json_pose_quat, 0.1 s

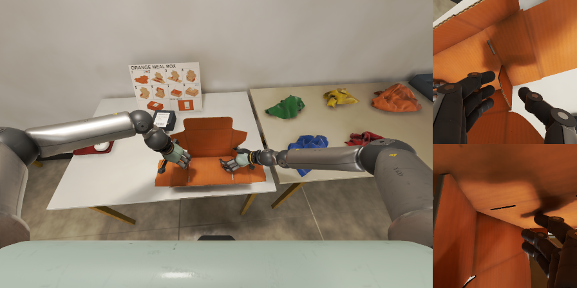R 566 -52 39, 35 74 -57, -92 38 -7, 60, tips 0 -45 145, 23 50 145, 0 32 147, -23 33 147. L 504 167 110, 18 -17 -97, 42 90 -8, 34, tips 0 29 145, 23 -23 146, 0 -23 147, -23 -23 147. Base. Head 0 54. Camera 125 0 777, 58 0 -81, 0 -100 0
{"right": {"position": [0.566, -0.052, 0.039], "rotation": [0.402, -0.509, 0.725, 0.231], "gripper": 0.060, "thumb": [0.000, -0.045, 0.145], "index": [0.023, 0.050, 0.145], "middle": [0.000, 0.032, 0.147], "ring": [-0.023, 0.033, 0.147]}, "left": {"position": [0.504, 0.167, 0.110], "rotation": [0.104, 0.212, 0.970, -0.063], "gripper": 0.034, "thumb": [0.000, 0.029, 0.145], "index": [0.023, -0.023, 0.146], "middle": [0.000, -0.023, 0.147], "ring": [-0.023, -0.023, 0.147]}, "base": [0.000, 0.000, 0.000], "head": [0.000, 0.950]}

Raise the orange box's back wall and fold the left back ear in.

{"right": {"position": [0.564, -0.054, 0.028], "rotation": [0.406, -0.511, 0.724, 0.223], "gripper": 0.059, "index": [0.023, 0.045, 0.147], "ring": [-0.023, 0.032, 0.147]}, "left": {"position": [0.471, 0.203, 0.124], "rotation": [0.079, 0.296, 0.950, -0.067], "gripper": 0.032, "thumb": [0.000, 0.026, 0.145], "index": [0.023, -0.022, 0.147]}}
